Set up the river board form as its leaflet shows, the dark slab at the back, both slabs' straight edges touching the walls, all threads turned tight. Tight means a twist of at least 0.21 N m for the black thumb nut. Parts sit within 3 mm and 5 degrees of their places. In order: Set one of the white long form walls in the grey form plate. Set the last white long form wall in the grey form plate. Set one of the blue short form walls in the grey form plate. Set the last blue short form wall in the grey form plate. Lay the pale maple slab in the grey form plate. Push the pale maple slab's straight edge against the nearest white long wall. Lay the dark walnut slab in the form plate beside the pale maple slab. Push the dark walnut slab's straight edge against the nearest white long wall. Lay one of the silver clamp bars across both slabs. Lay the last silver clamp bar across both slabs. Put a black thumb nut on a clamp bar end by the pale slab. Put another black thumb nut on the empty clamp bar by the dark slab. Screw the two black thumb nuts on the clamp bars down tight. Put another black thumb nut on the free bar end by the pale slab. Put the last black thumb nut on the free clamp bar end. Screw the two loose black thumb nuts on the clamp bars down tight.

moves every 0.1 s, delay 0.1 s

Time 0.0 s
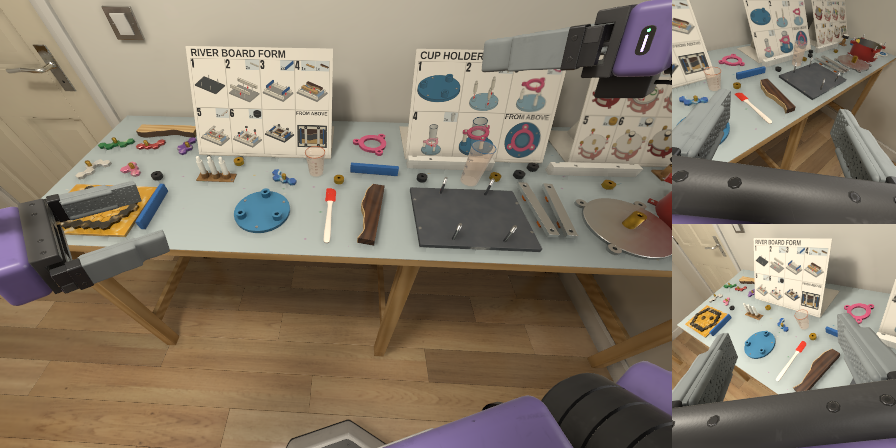C549 R547529335440533573579510561094e626574266 L441564305575520563564502423094e366577197 E484549

hold
R505501500499499499500
R514502499498499497500
R525504499496497494500
R535505498493496491500
R543507497491494488500
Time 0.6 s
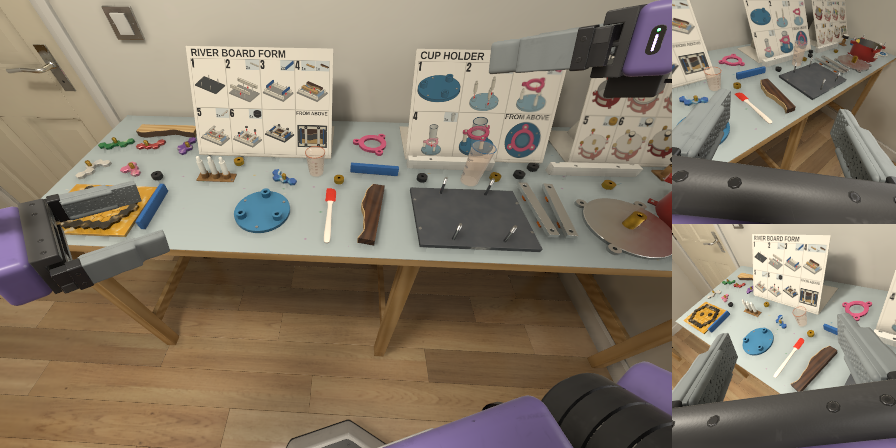C549 R550530335440536571578510561094e626575265 L441564305575520563564502424094e366577197 E484549

R548508496489492485500
R551510496487491483500
R554510496487491481500
R554509496488492481500
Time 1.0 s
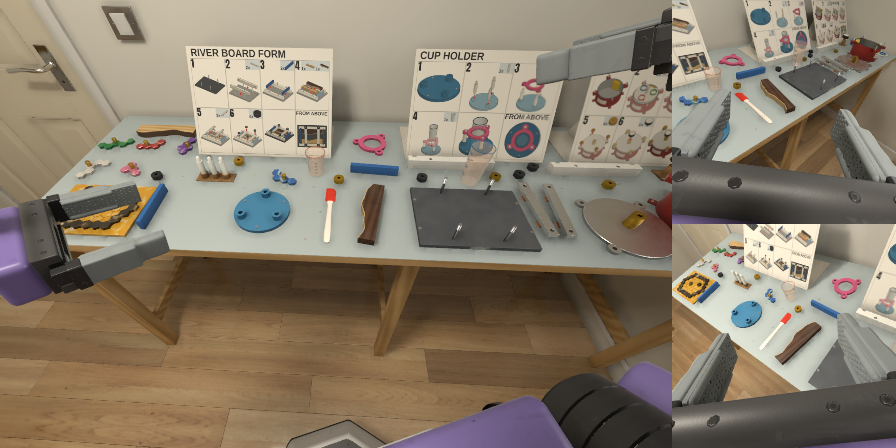C549 R563532334441550563575506566094e626575265 L441564305575520563564502424094e366577197 E484549

R554509496490493483500
R544507497492495487500
hold
R514502500
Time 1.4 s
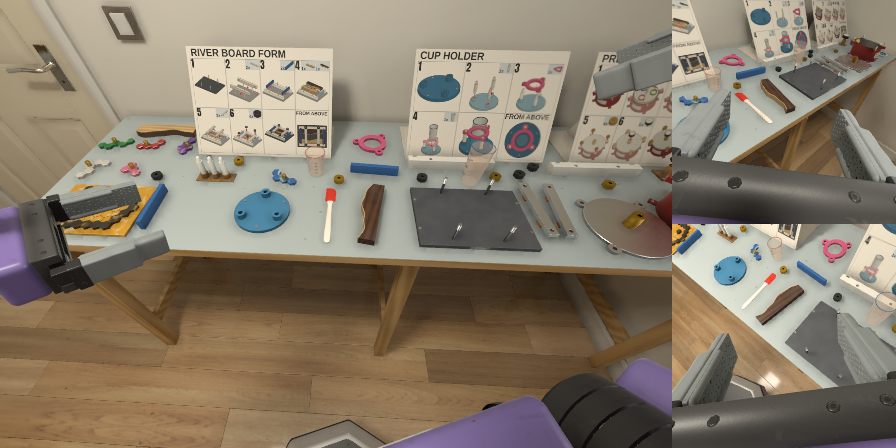C549 R578535333446566552570501571094e625572267 L441564305575520563564502424094e366577197 E484549

R505500500499499498500
hold
hold
hold
